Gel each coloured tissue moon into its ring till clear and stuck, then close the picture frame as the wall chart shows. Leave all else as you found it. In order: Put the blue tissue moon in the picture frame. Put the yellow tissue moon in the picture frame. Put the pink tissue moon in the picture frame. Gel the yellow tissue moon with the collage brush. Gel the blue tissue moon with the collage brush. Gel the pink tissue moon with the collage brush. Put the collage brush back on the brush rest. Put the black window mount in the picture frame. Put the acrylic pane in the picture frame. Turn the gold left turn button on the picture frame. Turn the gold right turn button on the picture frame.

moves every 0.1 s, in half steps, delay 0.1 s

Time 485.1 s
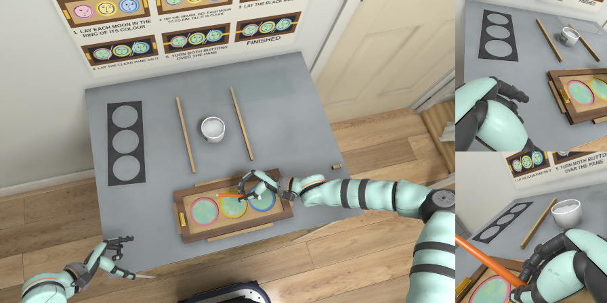C568 R522723307420544459461514591002t511519606i517533595m505533592e615654279 L451713264584554495519461410061t513511603i513411604m505463563e392669177

R533512504
R519510502
R513508498
R503502487
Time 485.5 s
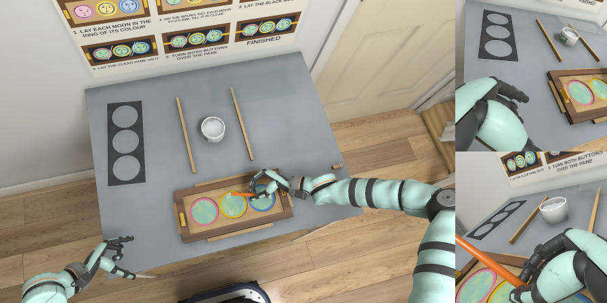C568 R527726308420544459461514591002t511519606i517533595m505533592e616653279 L451713264584554495519461410061t513511603i513411604m505463563e392669177

R494498474502500499500
R489498470
R486496471
R481496476
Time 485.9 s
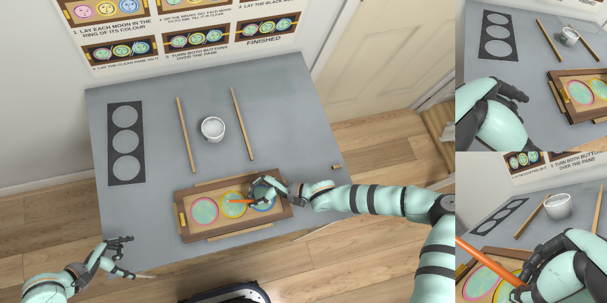C568 R525726302420545459461514591002t511519606i517533595m505533592e619657276 L451713264584554495519461410061t513511603i513411604m505463563e392669177

R479498479
R474498484
R472498489
R470498495
